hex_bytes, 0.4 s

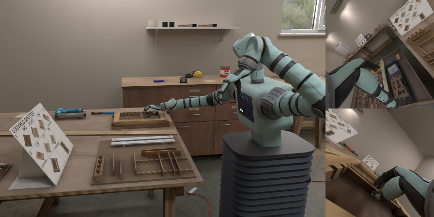R -118 591 1881, -65 75 -10, -76 -65 1, 14, tips 12 26 105, 20 53 106, 6 52 106. L 242 241 950, 0 100 0, 89 -1 46, 81, tips 13 10 103, 18 -89 104, 3 -90 105. Base. Camera 1441, 0 28 96, 100 0 0

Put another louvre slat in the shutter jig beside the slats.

89991E5A58137FF7F4D258008008008008008008008008007FF8047FF800800800000800800800800800800800800800800800800
